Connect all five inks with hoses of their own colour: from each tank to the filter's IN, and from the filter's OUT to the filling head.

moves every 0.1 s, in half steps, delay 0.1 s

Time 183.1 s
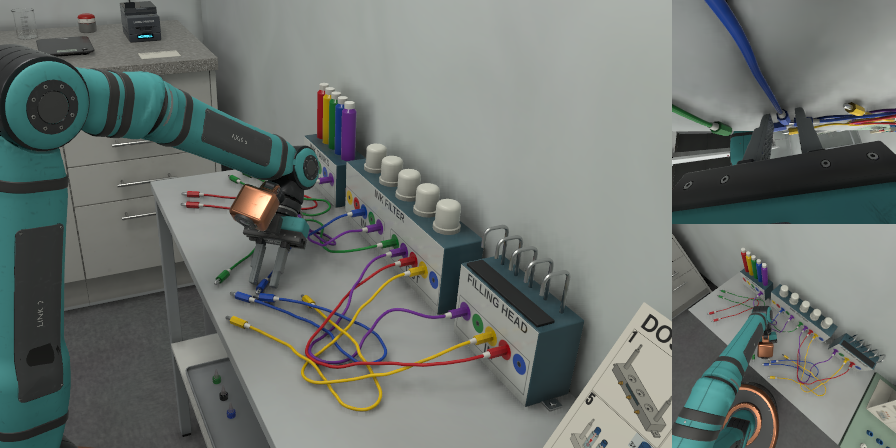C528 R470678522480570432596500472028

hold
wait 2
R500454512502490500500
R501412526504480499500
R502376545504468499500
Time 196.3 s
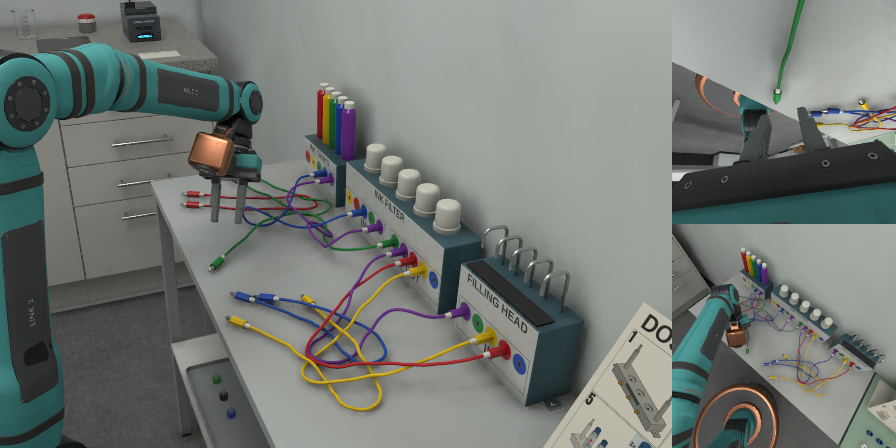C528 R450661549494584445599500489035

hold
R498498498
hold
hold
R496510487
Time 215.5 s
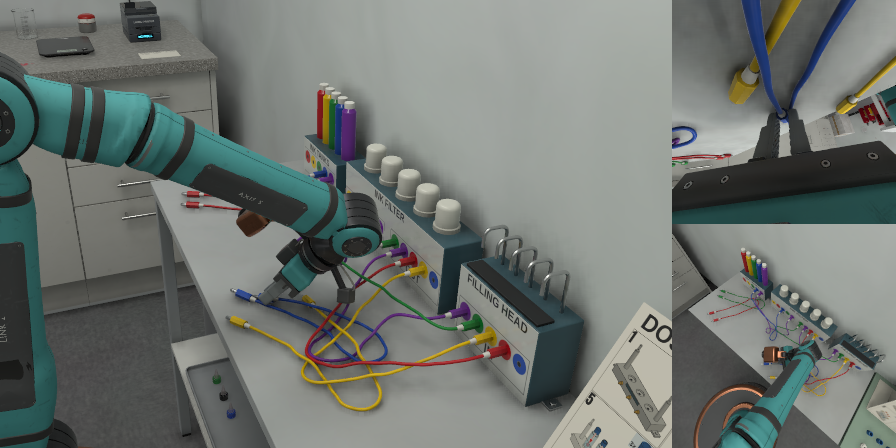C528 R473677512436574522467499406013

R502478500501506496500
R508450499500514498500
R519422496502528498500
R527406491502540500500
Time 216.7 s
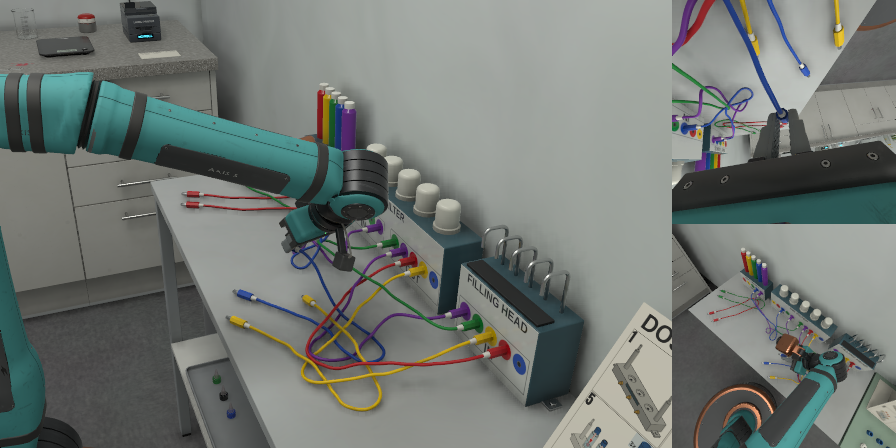C528 R485648509457572554421499438013

R539470491502552500500
R540484489502552500500
R539492491504554501500
R540496489504554499500
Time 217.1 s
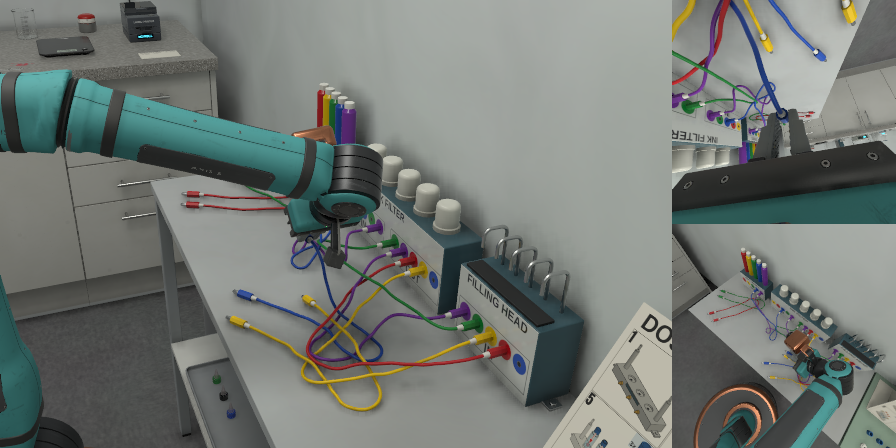C528 R492644508473571565407499462013

R539496491502554498500
R537496491502554498500
R538498489502554500500
R540498489504552499500
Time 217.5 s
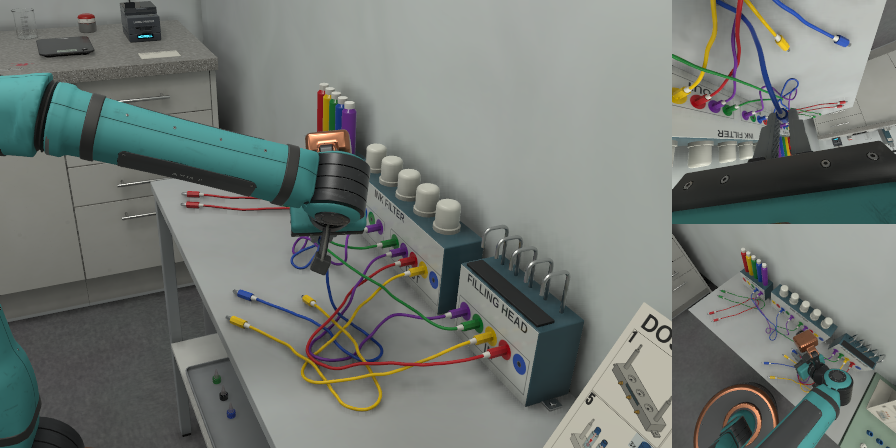C528 R498644506493570571400499490013

R540498489502552498500
R539498491502552498500
R539498491502554498500
R539498491502554498500
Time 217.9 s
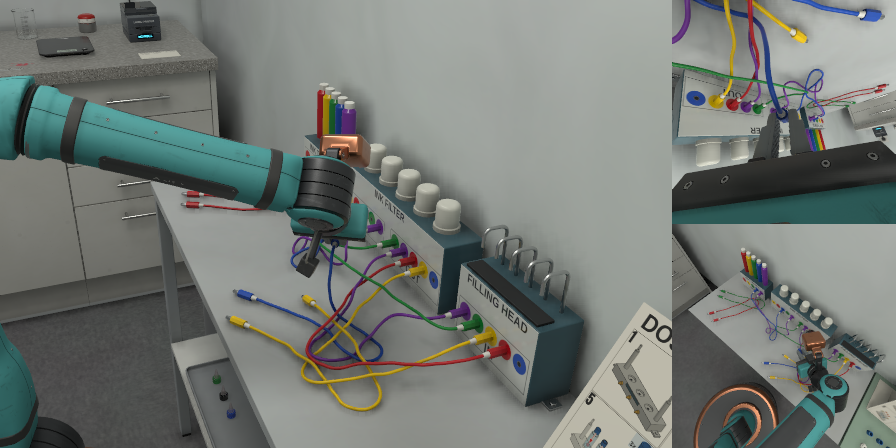C528 R504644505512569571402499518013

R539502491502554496500
R539504491502554496500
R538510489502554496500
R538516489502554496500
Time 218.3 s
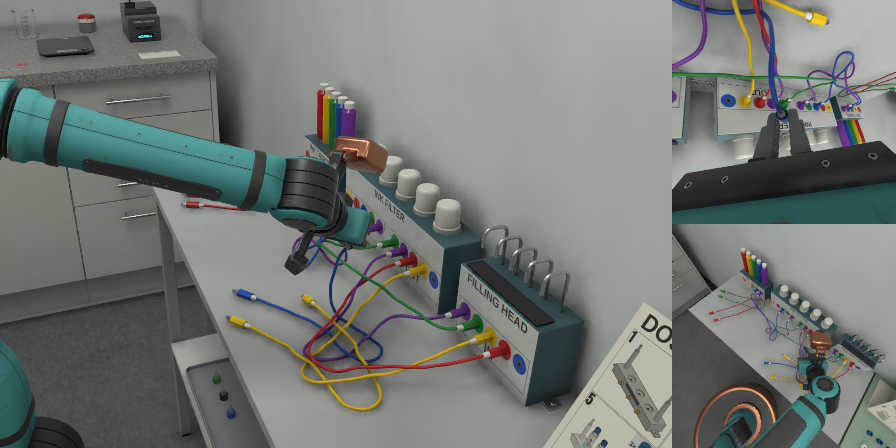C528 R511644504533568566411499545013

R538524489502552496500
R539526491502552496500
R540528489502552496500
R539530491500554498500
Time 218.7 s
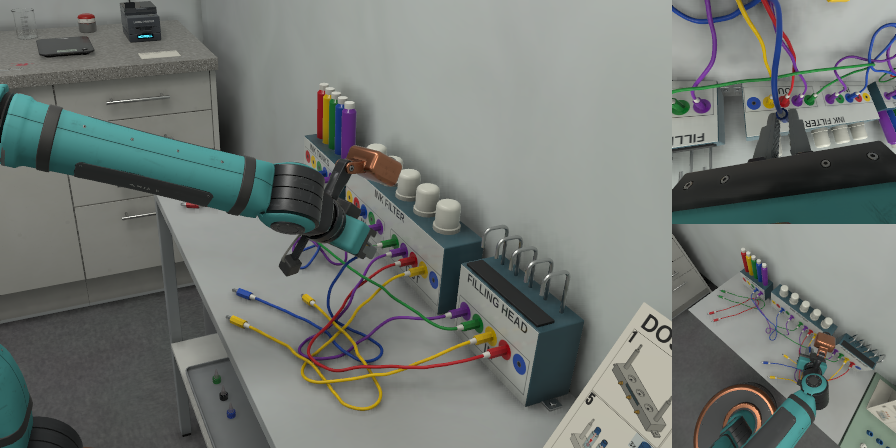C528 R517648502551567555427499568013

R543532491501554496500
R547534496501552496500
R558538503501544496500
R567540513502534496500
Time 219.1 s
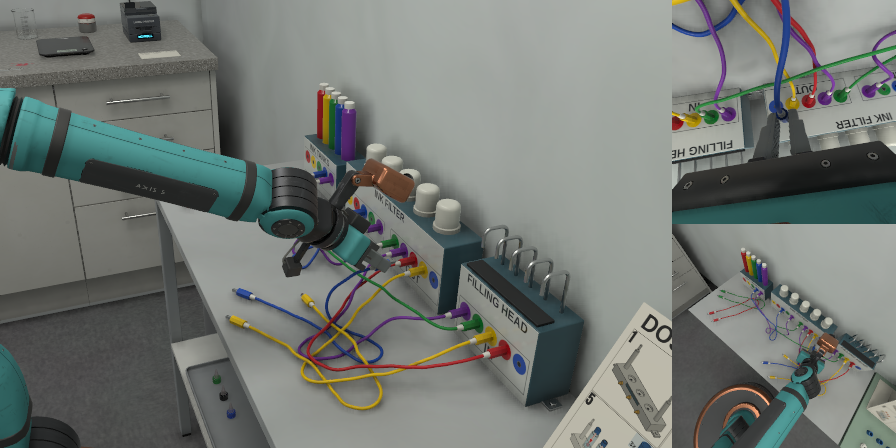C528 R524654501565566538449500586013

R566536519500522498500
R556530519500514498500
R535518513
hold
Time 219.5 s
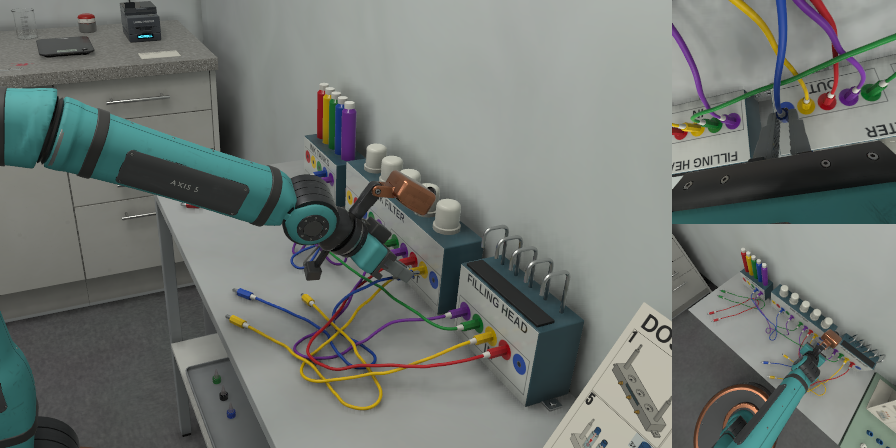C528 R534659504570565530460500592013

hold
hold
hold
R506512503504500501500
R511526506508500503500
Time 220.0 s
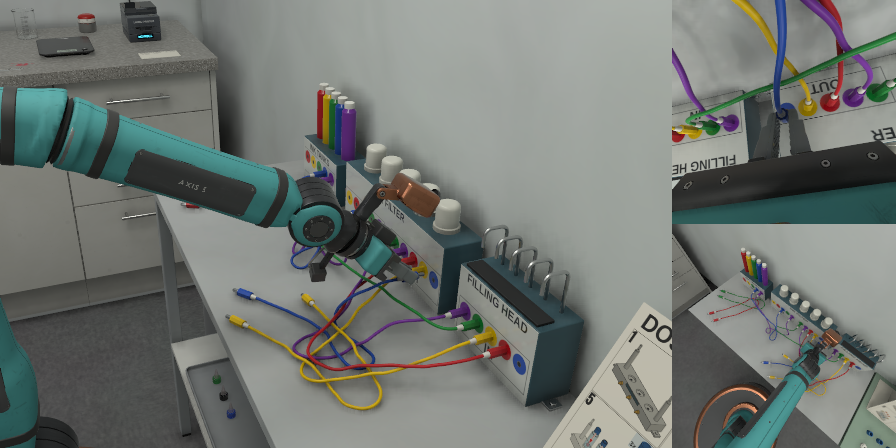C528 R535660504570565530461500592013

R517530508511500506500
R519522509513500506500
R521510509513500506500
R521502509513498506500
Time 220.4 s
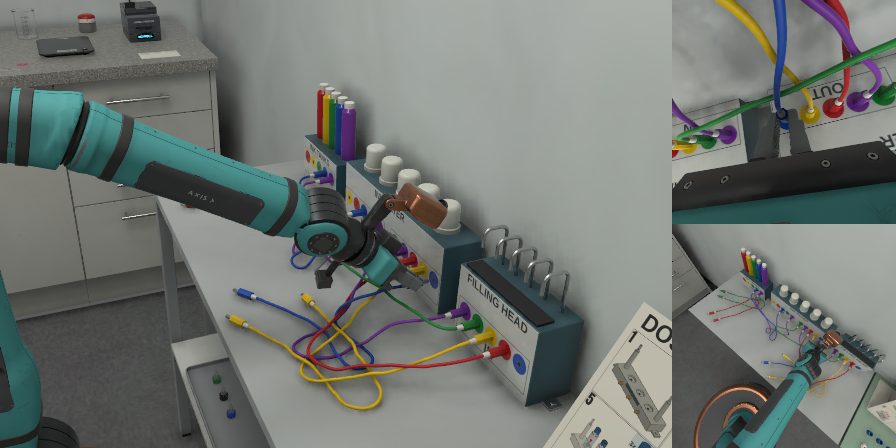C528 R538664505569565533461494592013

R523498509
R523496511508500501500
R525498511502500498500
R525500511499502494500
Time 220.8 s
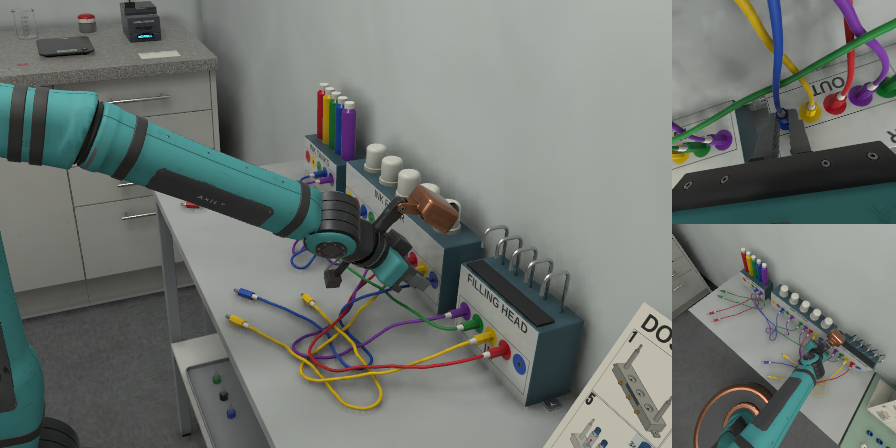C528 R541665507567565537461488591013

R527502512493500491500
R523502511491500489500
R525502511491500489500
R525502511491502489500
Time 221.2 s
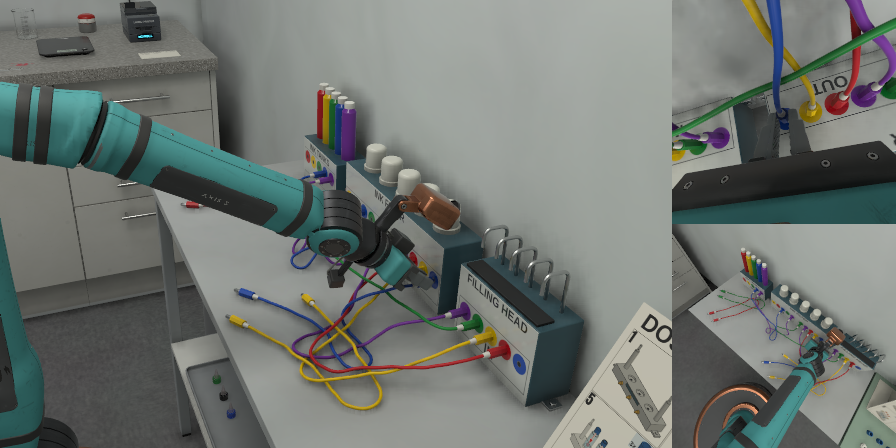C528 R542665507568564535460492591013

R525502511491502491500
R521502511491502491500
hold
hold
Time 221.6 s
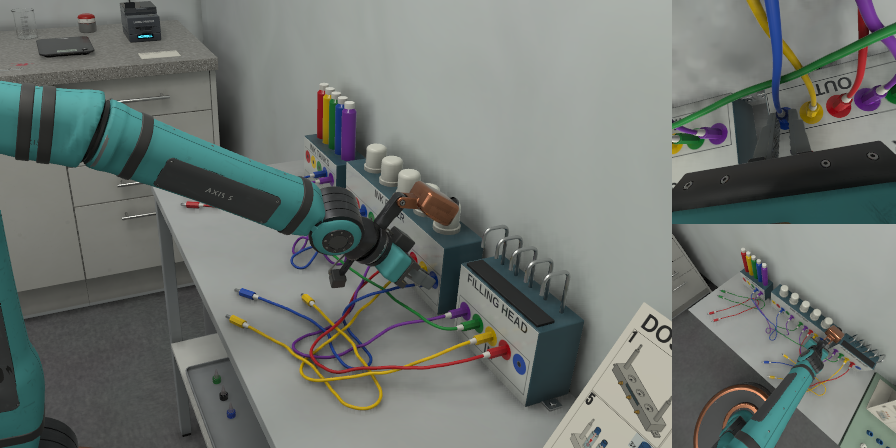C528 R543665508570564531461498592013

hold
hold
hold
R517502508506500497500
R517502508514500498500
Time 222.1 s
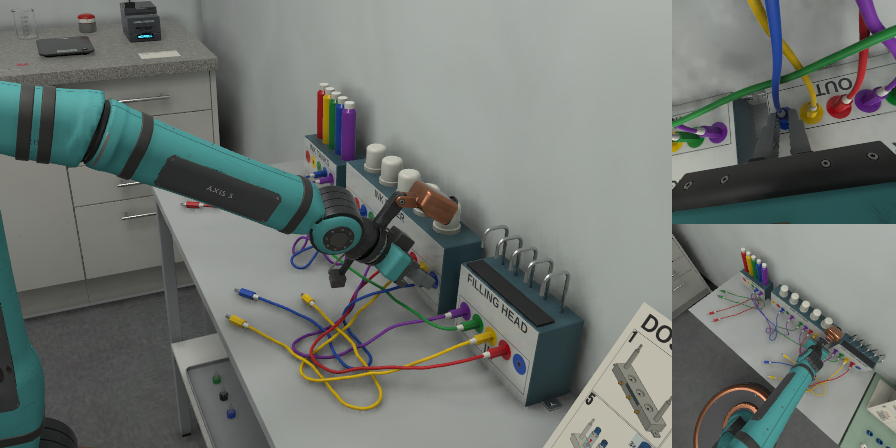C528 R543665508570564531461499592013

R517504508520500501500
R519502509520502499500
R519504509511502495500
R519504509499502492500
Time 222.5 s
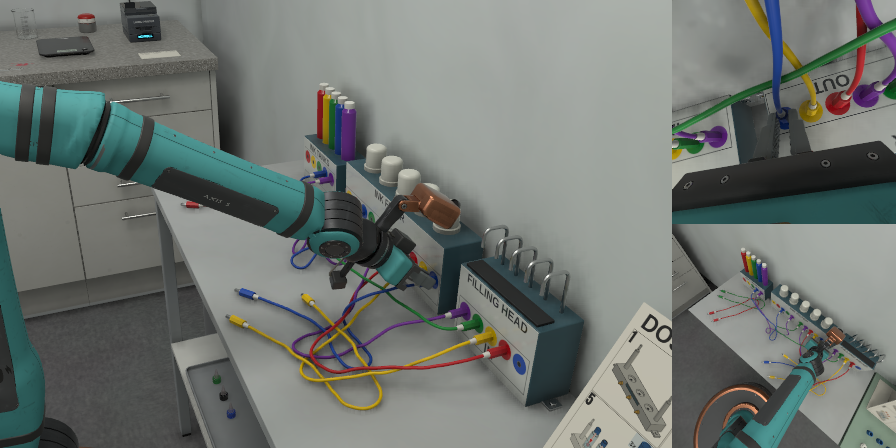C528 R543665508569563536460492591013

R517504508489502491500
R519504509483502488500
hold
hold
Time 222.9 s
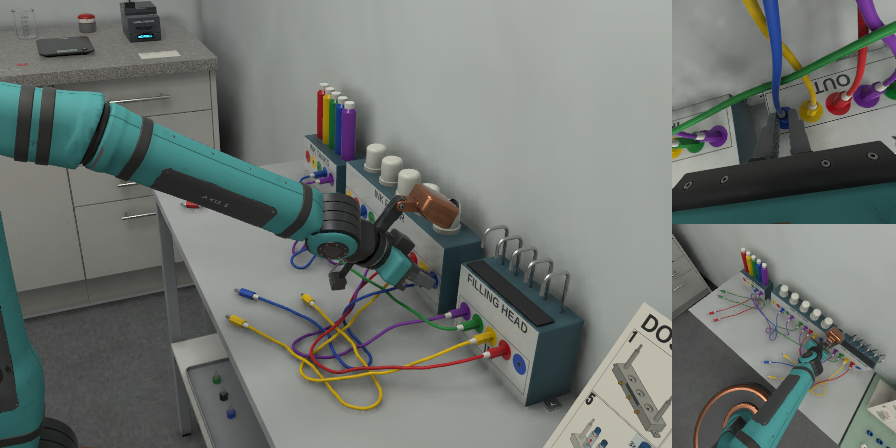C528 R543665508571562534461495592013

R519502509497500494500
hold
hold
hold
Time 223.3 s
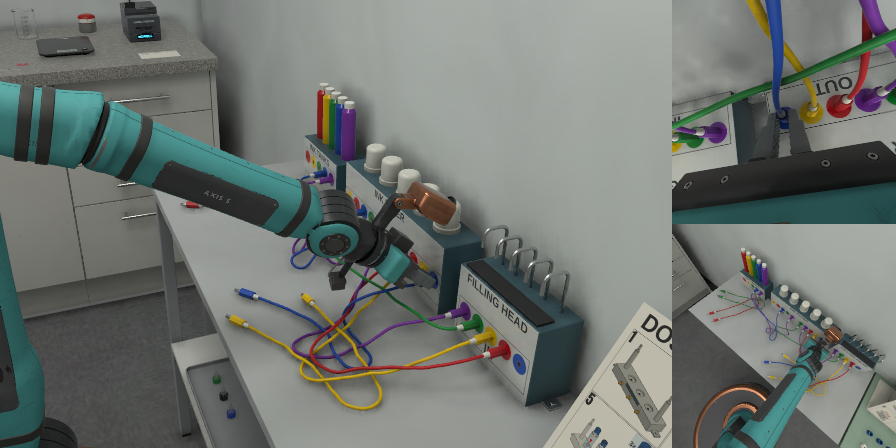C528 R543665508572562532460499592013

R507500505498500500500
R498498500495500505500
R496498499
hold
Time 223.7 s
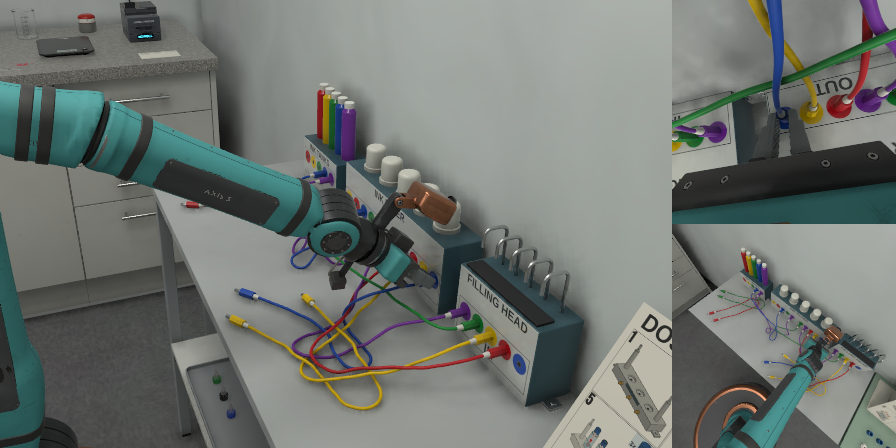C528 R543665508571563531460500592013

hold
hold
hold
R498498498500500502513
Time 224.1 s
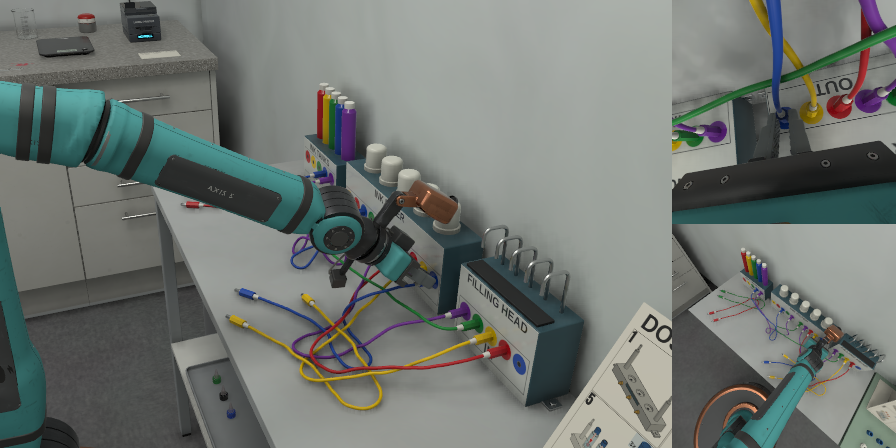C528 R543665508571564530460500592013

hold
hold
R498498500
R494492499
R477460493500494500500
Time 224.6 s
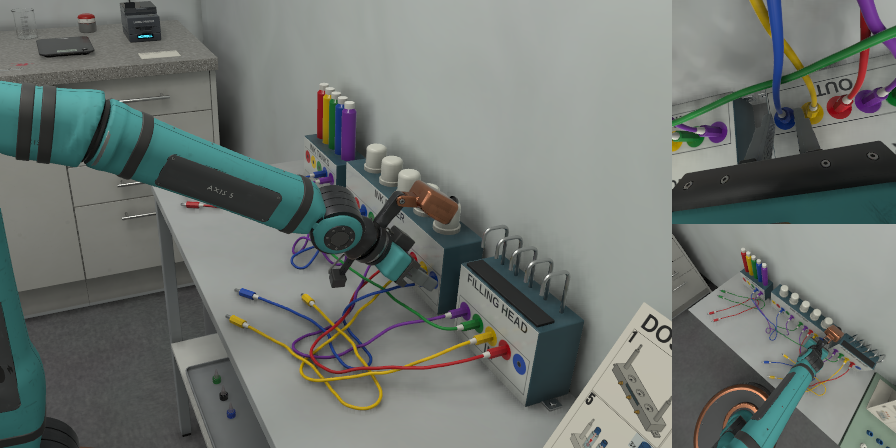C528 R543665507570565530460500592026

R458428484500486500500
R444422479500474500500
R438440480500462502500
R440466484500454502500
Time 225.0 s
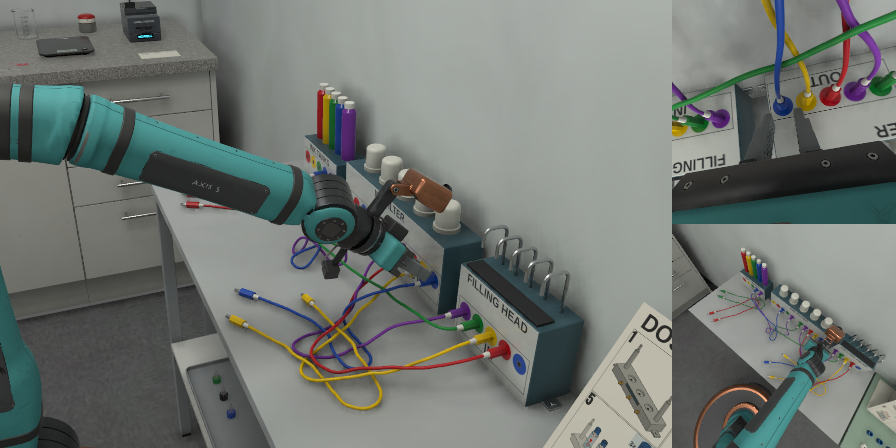C528 R539657506568565534455500589026

R441480486500450500500
R443486489500448500500
R441488488500446500500
R441492486500446500500
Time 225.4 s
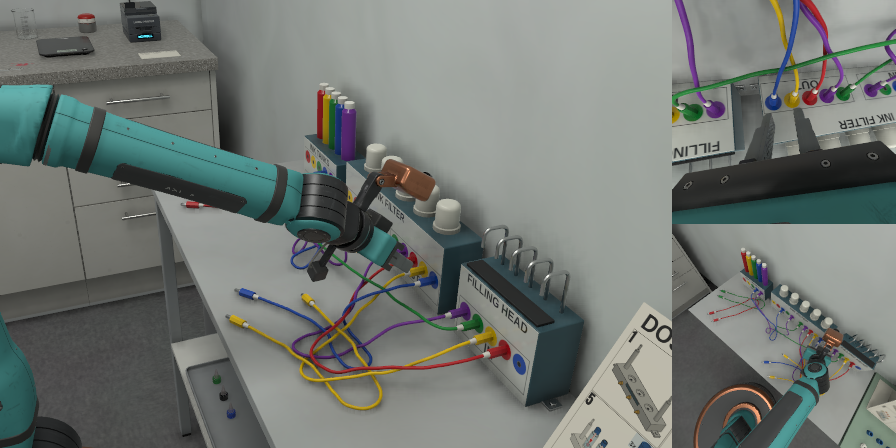C528 R530653503557566549435500576026

R442496484500446500500
R442498484500446500500
R441498486500446502500
R441498486500446502500
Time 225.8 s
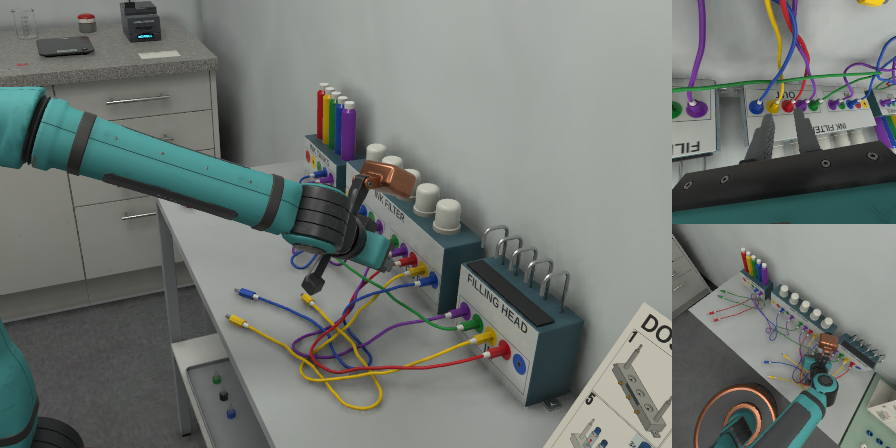C528 R521652501541566563416500554026

R441498486498446502500
R440500484498446502500
R440500484498446502500
R440500484498446502500
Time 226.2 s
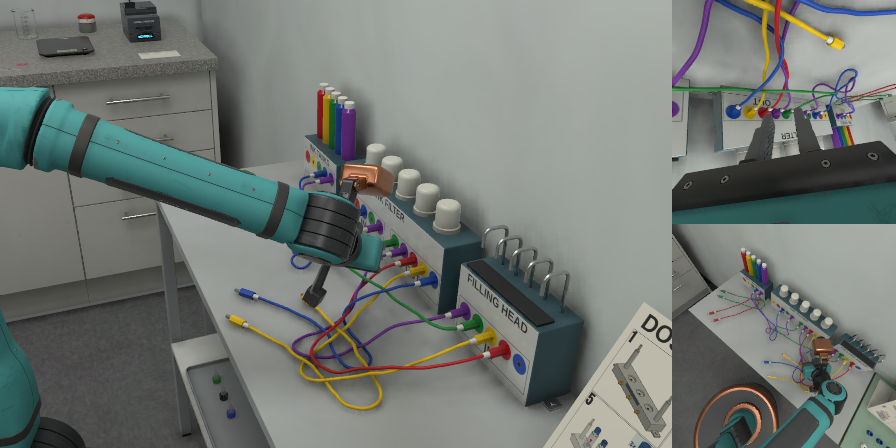C528 R512652499522566572404501529026

R442500484498446502500
R442500484498446502500
R442500484498446502500
R440500484498446502500
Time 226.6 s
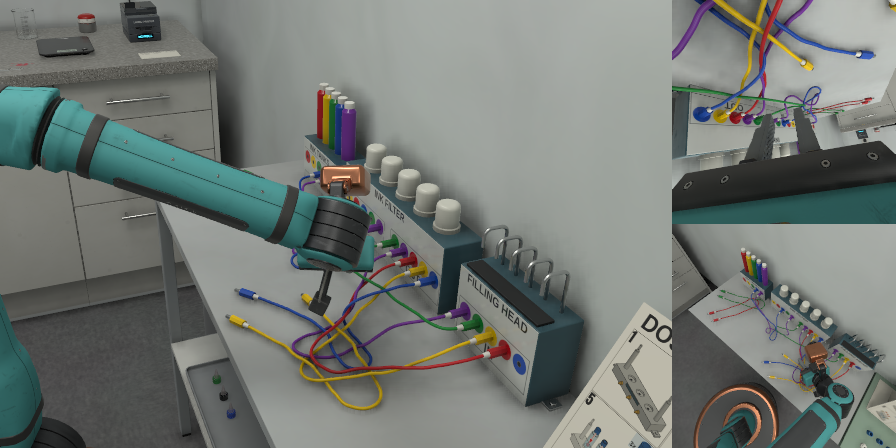C528 R503652497501567575400501501026

R440500484498446502500
R440500484498446502500
R440500484498446502500
R440504484498446500500
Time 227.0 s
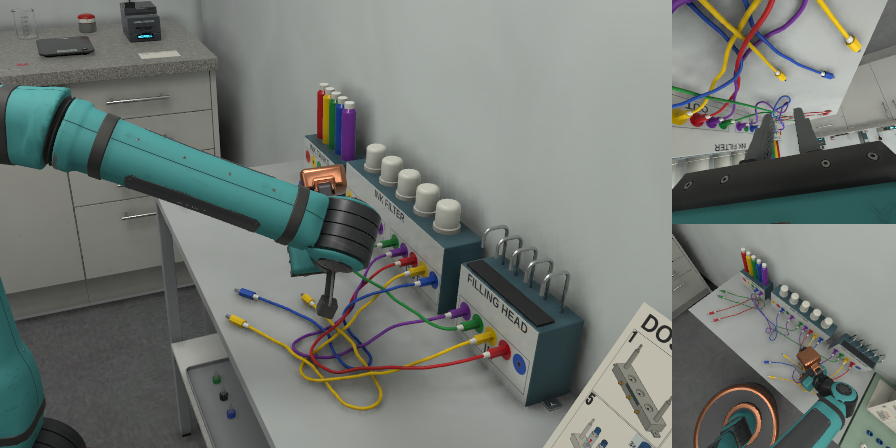C528 R494652495480567572404501473026

R442508484498446500500
R442516484496446499500
R442522484496446501500
R442528484498446502500
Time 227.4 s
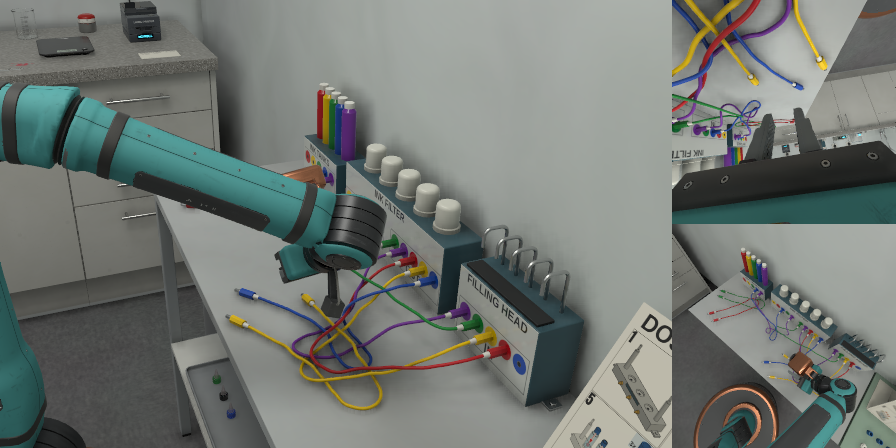C528 R485653492461568563415501447026

R441530486498448502500
R443530487498450500500
R449526487498456500500
R459522489498464500500
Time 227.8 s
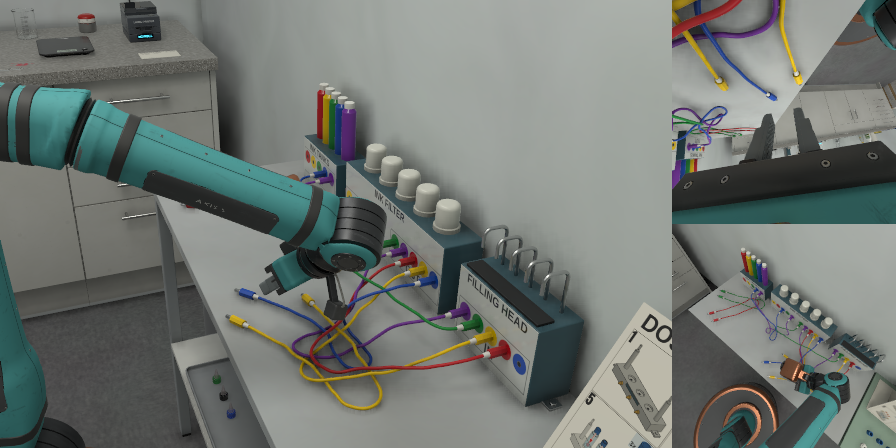C528 R477658490446568549433500426026

R469516492500472500500
R478510495500482500500
hold
hold
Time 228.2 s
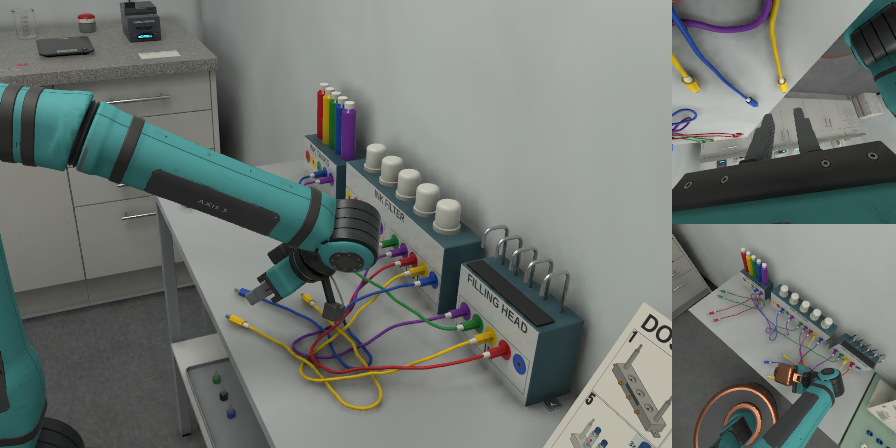C528 R471661489438568539447500415026

hold
hold
R489512505498502500500
R478526511498504498500
R465550520498508498500
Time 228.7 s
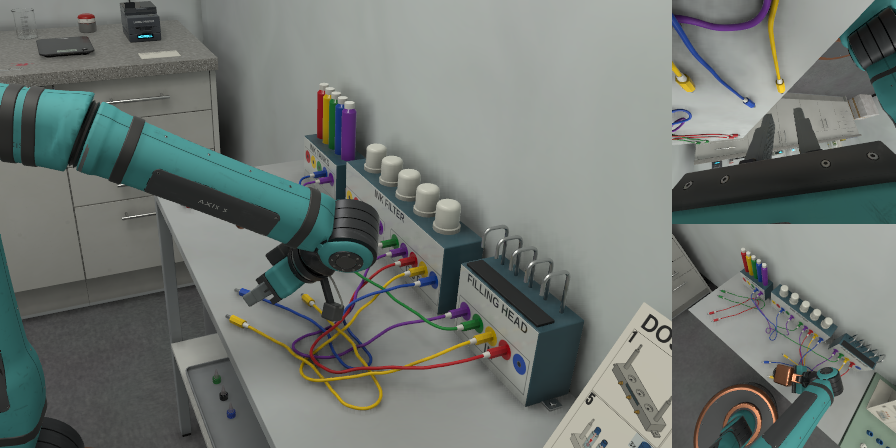C528 R471662489438569538448500414026

R456564525499512496500
R461566523
R470556516498508498500
R483544510
